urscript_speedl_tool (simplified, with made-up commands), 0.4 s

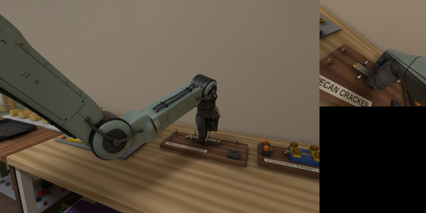R 183 319 742, -1 100 0, 48 0 88, 7, tips 19 38 148, 21 73 150, 9 54 76, -14 52 68. Base. Camera 362, 0 24 97, 100 0 0

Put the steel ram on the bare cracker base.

speedl(in_tool([0.000, -0.001, 0.002, 0.00, 0.00, 0.00]), a=5)
rq_move(238)
set_thumb([-0.004, -0.042, 0.012])
set_index([-0.007, 0.042, 0.014])
set_middle([0.000, 0.000, 0.000])
set_ring([0.000, 0.000, 0.000])
set_base([0.000, 0.000, 0.000])
